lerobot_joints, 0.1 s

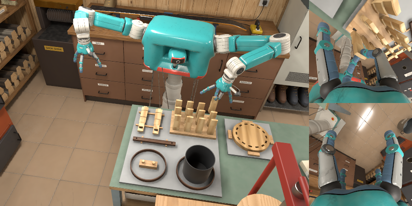R joints 97 85 -73 91 -71 105 -60, 441 -422 291, -1 -1 -100, -1 -100 1, 126, tips 0 -73 123, 72 0 123, 0 72 123, -72 0 123. L joints 111 86 -102 121 -63 67 56, 388 278 190, 3 -22 -97, 99 12 1, 5, tips 0 9 122, 84 0 118, 0 -9 122, -83 0 119. Torso joints 461. Base. Camera 1431 164 1060, -71 -15 -69, -25 97 5
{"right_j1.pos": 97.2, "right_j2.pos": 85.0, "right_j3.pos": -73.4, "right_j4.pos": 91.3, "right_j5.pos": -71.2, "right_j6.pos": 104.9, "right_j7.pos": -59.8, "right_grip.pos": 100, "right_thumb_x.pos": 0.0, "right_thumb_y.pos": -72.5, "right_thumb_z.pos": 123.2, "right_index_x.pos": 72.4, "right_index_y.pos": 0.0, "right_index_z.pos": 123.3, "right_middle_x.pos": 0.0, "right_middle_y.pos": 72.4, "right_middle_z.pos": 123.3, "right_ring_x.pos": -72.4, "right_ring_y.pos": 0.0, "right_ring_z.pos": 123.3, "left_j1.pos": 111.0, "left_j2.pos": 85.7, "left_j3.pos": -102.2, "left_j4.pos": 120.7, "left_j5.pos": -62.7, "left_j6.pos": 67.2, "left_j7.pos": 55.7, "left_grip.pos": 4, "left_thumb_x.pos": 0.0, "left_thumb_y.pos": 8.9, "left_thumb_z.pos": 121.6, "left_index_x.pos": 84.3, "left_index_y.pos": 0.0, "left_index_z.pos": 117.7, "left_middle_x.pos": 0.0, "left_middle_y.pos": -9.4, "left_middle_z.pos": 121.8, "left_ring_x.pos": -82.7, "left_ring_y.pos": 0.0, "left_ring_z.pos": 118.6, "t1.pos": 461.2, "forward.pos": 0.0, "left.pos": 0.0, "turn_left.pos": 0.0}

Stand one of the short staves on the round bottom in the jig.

{"right_j1.pos": 97.1, "right_j2.pos": 85.0, "right_j3.pos": -73.4, "right_j4.pos": 91.4, "right_j5.pos": -71.2, "right_j6.pos": 104.8, "right_j7.pos": -59.7, "right_grip.pos": 100, "right_thumb_x.pos": 0.0, "right_thumb_y.pos": -72.5, "right_thumb_z.pos": 123.2, "right_index_x.pos": 72.3, "right_index_y.pos": 0.0, "right_index_z.pos": 123.3, "right_middle_x.pos": 0.0, "right_middle_y.pos": 72.3, "right_middle_z.pos": 123.3, "right_ring_x.pos": -72.3, "right_ring_y.pos": 0.0, "right_ring_z.pos": 123.3, "left_j1.pos": 116.6, "left_j2.pos": 87.2, "left_j3.pos": -99.3, "left_j4.pos": 117.0, "left_j5.pos": -58.1, "left_j6.pos": 74.8, "left_j7.pos": 61.0, "left_grip.pos": 0, "left_thumb_x.pos": 0.0, "left_thumb_y.pos": -14.7, "left_thumb_z.pos": 102.9, "left_index_x.pos": 80.0, "left_index_y.pos": 0.0, "left_index_z.pos": 120.2, "left_middle_x.pos": 0.0, "left_middle_y.pos": 24.4, "left_middle_z.pos": 92.5, "left_ring_x.pos": -79.0, "left_ring_y.pos": 0.0, "left_ring_z.pos": 120.3, "t1.pos": 461.8, "forward.pos": 0.0, "left.pos": 0.0, "turn_left.pos": 0.0}
